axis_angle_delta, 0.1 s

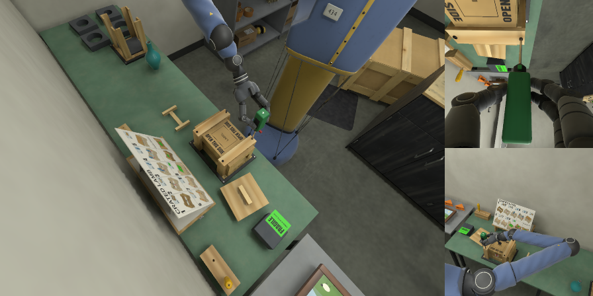R 608 -128 335, 33 69 -64, -90 43 0, 36, tips 0 -30 176, 15 29 178, -15 29 177. Base. Camera 1121 -84 1059, -40 -15 -90, -47 88 6

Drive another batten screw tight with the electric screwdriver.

position: 0.0 0.0 -0.5; rotation: -0.99 0.05 -0.10 0.3; gripper: 2.1; thumb: 0.0 2.2 -0.8; index: 0.0 -1.7 -0.5; middle: 0.0 -1.7 -0.5
